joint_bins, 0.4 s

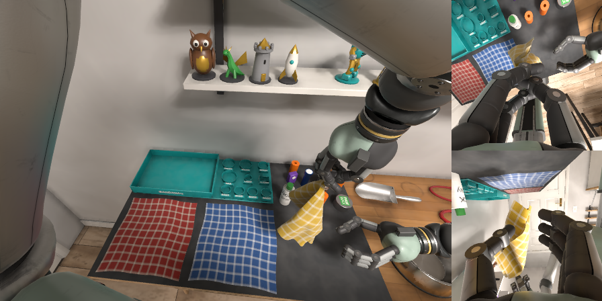R joints 80 70 -110 98 -30 63 -58, 425 -214 127, -20 94 -27, -98 -21 0, 36, tips 0 -28 145, 23 26 147, 0 26 146, -23 26 146. L joints 151 -11 -119 97 -46 45 -83, 446 -110 330, 17 5 -98, -25 -96 -9, 0, tips 0 -6 140, 23 15 138, 0 -16 152, -23 15 139. Torso joints 789. Base. Camera 133 23 650, 69 22 -69, 31 -95 0

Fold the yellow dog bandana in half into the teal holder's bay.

126 125 130 127 131 126 130 73 128 128 128 128 128 128 128 128 128 128 128 128 127 129 130 129 126 125 82 0 128 128 128 128 128 128 128 128 128 128 128 128 128 128 128 128
